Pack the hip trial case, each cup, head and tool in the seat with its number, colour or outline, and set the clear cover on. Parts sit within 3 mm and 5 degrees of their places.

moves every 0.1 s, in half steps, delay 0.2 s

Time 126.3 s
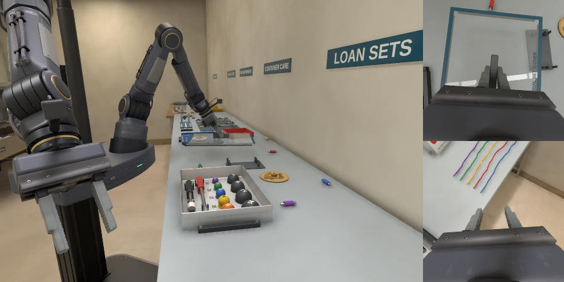C513 R457550323543579456428500430051e400453400 L514566547554584493487500401016e457455511

L509494391500532500500e479500459
L504496395499528498500e481502458
L498498397499528498500e478502466
L493498402500530500500
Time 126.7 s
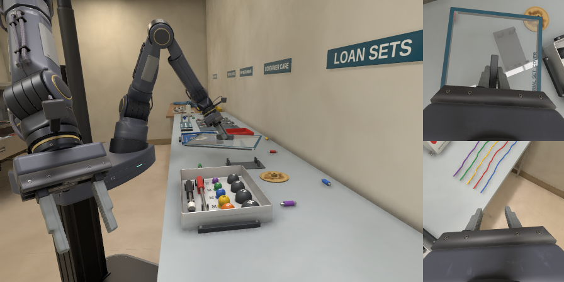C513 R457550323543579456428500430051e400453400 L517564524551584480463500407016e451454503

L492496404500534500500
L490496403500536500500
L486496400498536501500e487504473
L483496397498536501500e487508467
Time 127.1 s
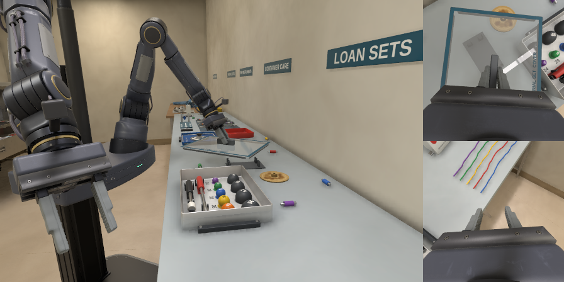C513 R457550323543579456428500430051e399453400 L516565502544584469441501419016e447454497

L483496397499534498500e486508469
L479498392499536498500e485510467
L480496394499534498500e485512467
L480496394500534500500e487514467
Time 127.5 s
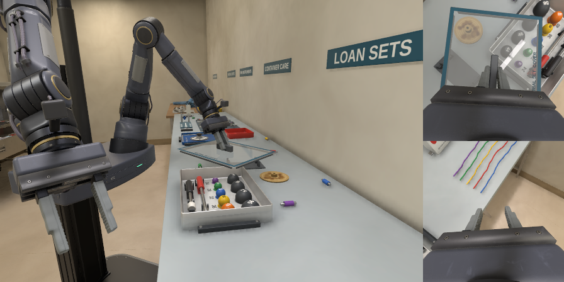C513 R457550323543579456428500430051e399453400 L512565478534584458421500438016e443455490

L480496394498534501500e491518465
L481496396498534501500
L481496398499534498500
L482498404499534498500
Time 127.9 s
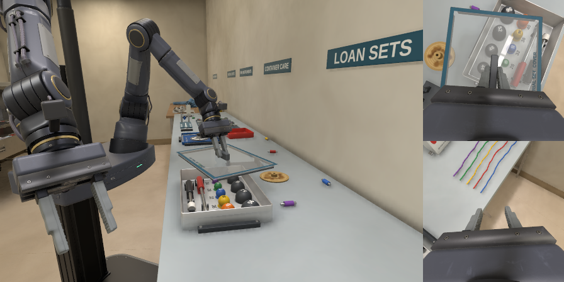C513 R457550323543579456428500430051e399453400 L508565454521584450408500461016e441459482

L482500417498534501500e506526467
L485508429498528501500
L488520442499516498500
L492526462499506498500
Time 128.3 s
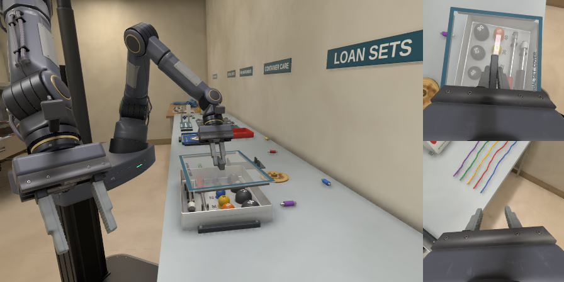C513 R457550323543579456428500430051e399453400 L504566434508584447401500485016e442465475

L496524484
L501516502
L500508504
hold
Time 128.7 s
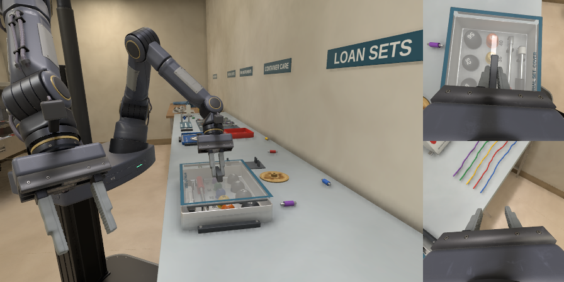C513 R457550323543579456428500430051e399453400 L504572429507584446401501488016e443468471

hold
L500496504
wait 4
L500496504
hold
hold
hold
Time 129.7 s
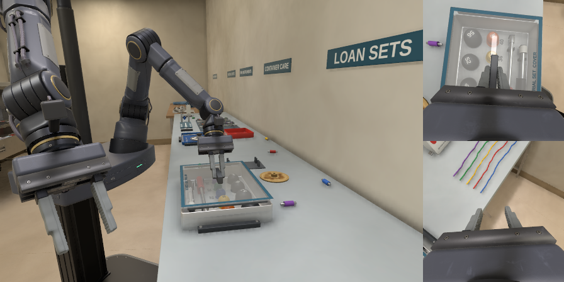C513 R457550323543579456428500430051e399453400 L504573429507584446401501487016e444469471

L495498504501500504500
L494498507502500506500
L498502505501500504500
L500504504
L502502499499500503500
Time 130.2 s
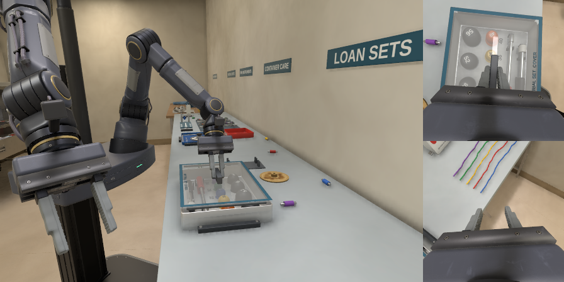C513 R457550323543579456428500430051e399453400 L503573430505585447401498487016e444469471

L505500496
L504502499499500498500
L501504502498500494500
L497506503
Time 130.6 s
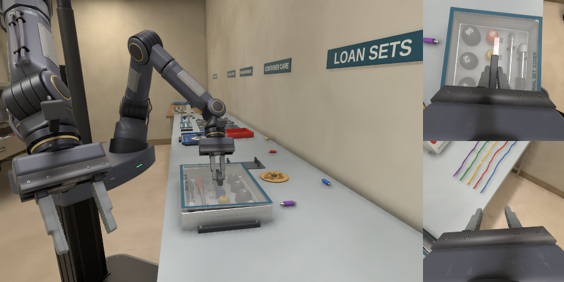C513 R457550323543579456428500430051e399453400 L504574429504585447401497487016e446470470

L496506506499500496500
hold
hold
L499500503
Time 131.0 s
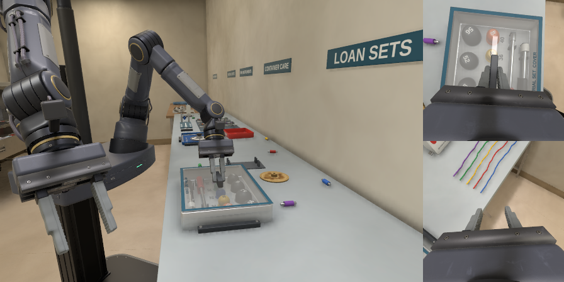C513 R457550323543579456428500430051e399453400 L504576430507584446401500488016e446470471

hold
L499502503500500500540
hold
hold
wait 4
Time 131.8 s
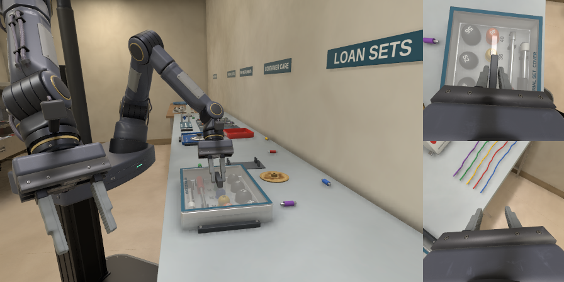C513 R457550323543579456428500430051e399453400 L504576430507584446401500487035e446470471

hold
L496496501e495504493
L496474501
L495448504
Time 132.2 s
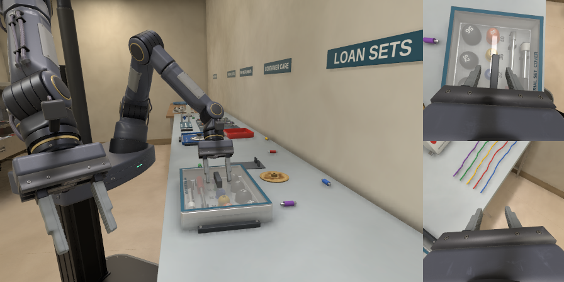C513 R457550323543579456428500430051e399453400 L503576430507584446401500487056e446470470

L484428519
L468420534e451448539
L459420544e445448545
L454428548e445450552
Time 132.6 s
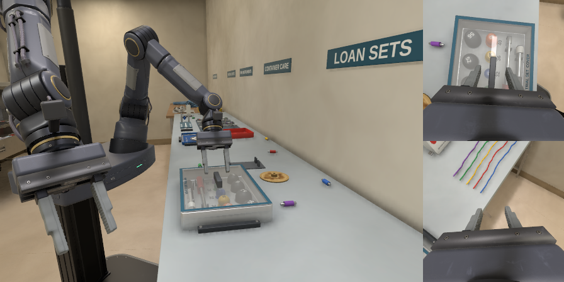C513 R457550323543579456428500430051e399453400 L500562433507584446401500487056e437461476

L462446541e457462545
L471462531e468476534
L483480517
hold
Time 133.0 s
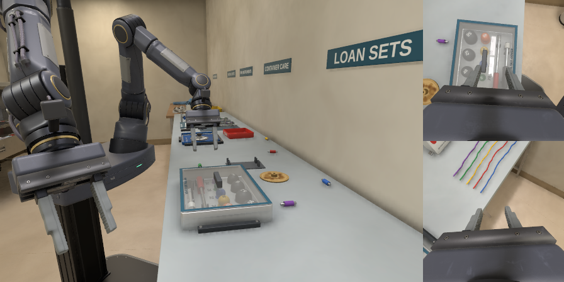C513 R457550323543579456428500430051e400453400 L492550441507584446401500487056e427452487

hold
hold
hold
hold
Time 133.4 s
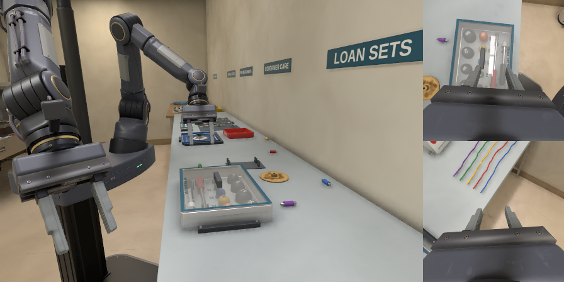C513 R457550323543579456428500430051e400453400 L491549442507584446401500487056e426452487

hold
hold
hold
hold
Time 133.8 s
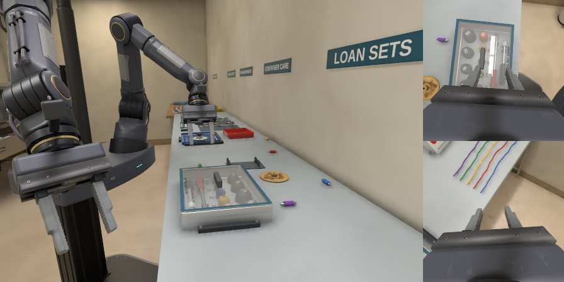C513 R457550323543579456428500430051e399453400 L491549442507584446401500487056e426452487

hold
hold
hold
hold
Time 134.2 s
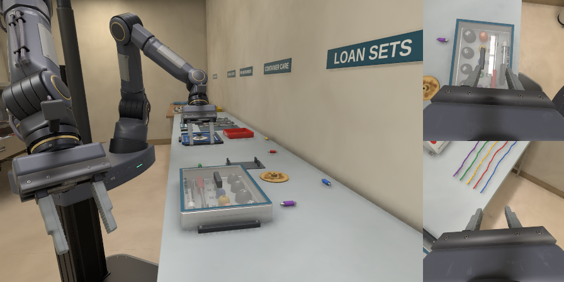C513 R457550323543579456428500430051e399453400 L491549442507584446401500487056e426452487

done
